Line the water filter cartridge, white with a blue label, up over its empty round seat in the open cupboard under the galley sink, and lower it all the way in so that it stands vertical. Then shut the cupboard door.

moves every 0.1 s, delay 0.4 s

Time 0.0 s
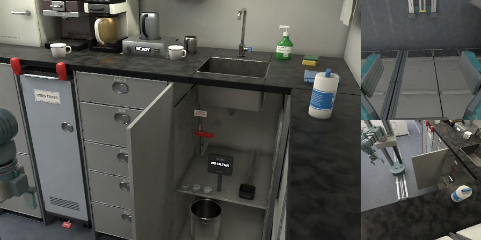C524 R413628392500600500531500595096e390576400

hold
R502497502
R504493505500499499500
R510483512499498497500
R515472520499496494500
R522461528499495492500
R526454534499494491500
R528450536498494491500
R529448538498493491500
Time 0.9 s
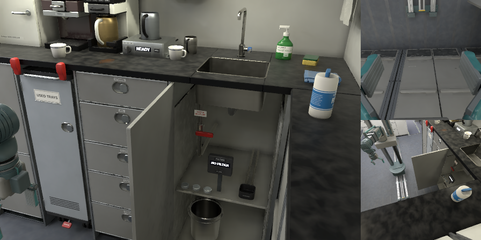C524 R415625394502600500530500595096e391572403

R529447538498493490500
R530447538499493490500
R530447538499493490500
R530448538499493490500
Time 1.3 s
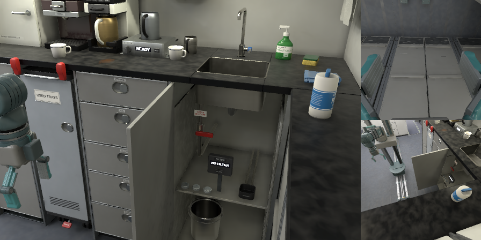C524 R422612403510599498524499597096e393563410

R528450537499493490500
R526452534499494491500
R522461528499495492500
R516471520499496494500
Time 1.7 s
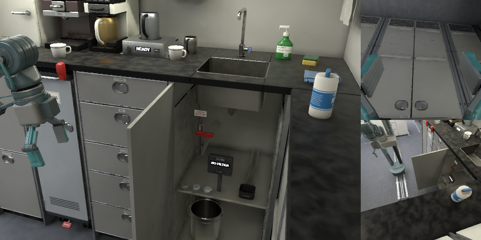C524 R432595415521598497516499599096e397548421

R510483513
hold
hold
hold
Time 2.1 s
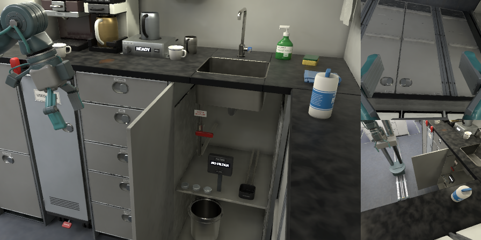C524 R441578427532595497509500600096e401534431

R500500500
hold
hold
B504500502
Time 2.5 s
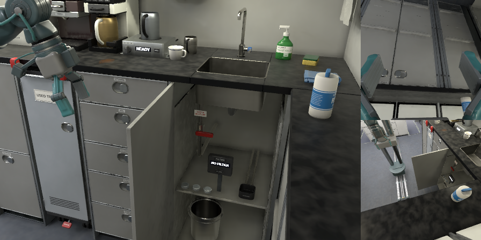C524 R443575430534594498507500600096e401532433

B510500504
B517500507
B524500510
B531499513
B538499516
B543499519
B549498521
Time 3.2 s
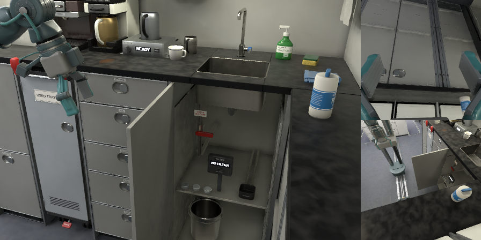C524 R446575430534594498506500600096e405532433

B554497523
B559496525
B562494527
B566492529
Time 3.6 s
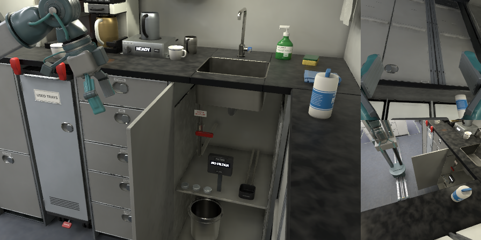C524 R461575434534594499502500600096e419532435

B569491530
B571490531
B572487532
B572485533
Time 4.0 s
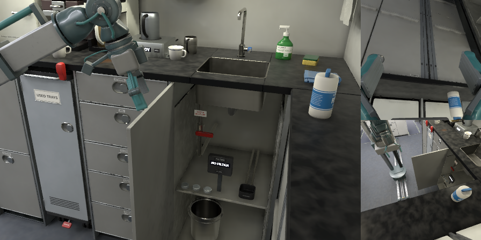C524 R487575441534594502494500600096e448532438

B573484533
B572483533
B571481532
B568479532
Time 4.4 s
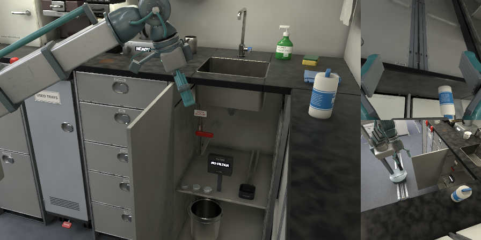C524 R510575447534594505486500599096e469532441

B566478531
B562478531
B559478529
B555479527
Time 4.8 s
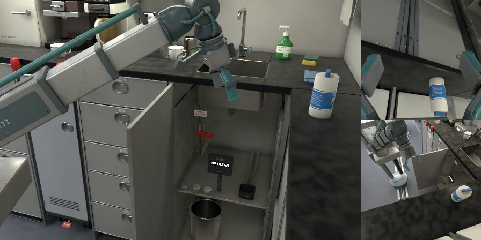C524 R539575456533594508476500597096e502532446

B550479525
B545479524
B540481522
B536483519
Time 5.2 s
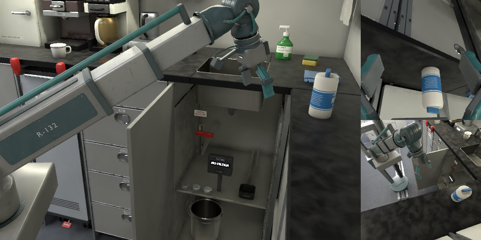C524 R560575463532594511467500594096e523532450

B530485516
B525487514
B520489511
B511494508
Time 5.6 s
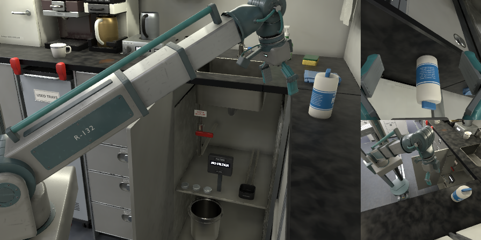C524 R575575468531594513461500592096e538532452

B503498505
hold
hold
hold
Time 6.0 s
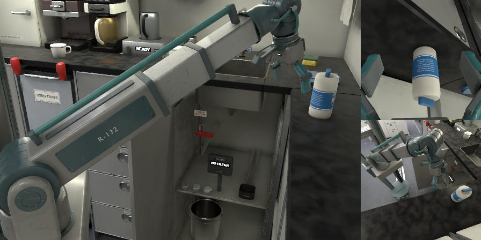C524 R583575471531594514458500591096e545532454

hold
hold
hold
hold
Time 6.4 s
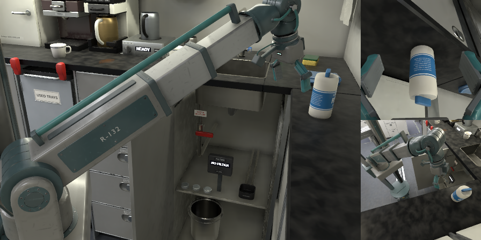C524 R582574472531594515457500590096e544532454

R505502503
R513505507
R527510514
R539515520
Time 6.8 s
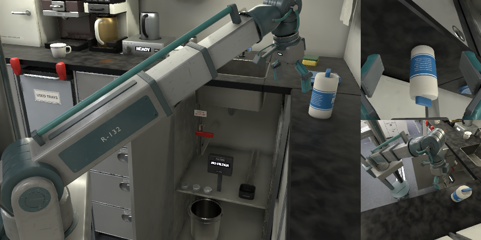C524 R582575472531594515457500590096e545532454

R549516525
R554516527
R553512526
R548509524
